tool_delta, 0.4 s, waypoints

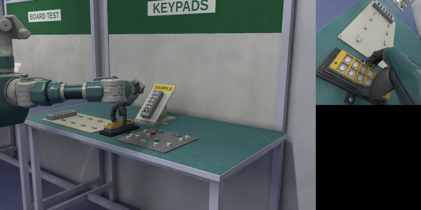R -198 433 1691, -1 100 1, -77 -1 64, 46, tips 16 15 125, 24 76 125, 7 76 125, -11 42 56, -22 41 51. Base. Camera 1300, 0 20 98, 100 0 0

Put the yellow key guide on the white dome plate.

R500500501499501500498t500500500i500500500r501499500l501499500 B500500500
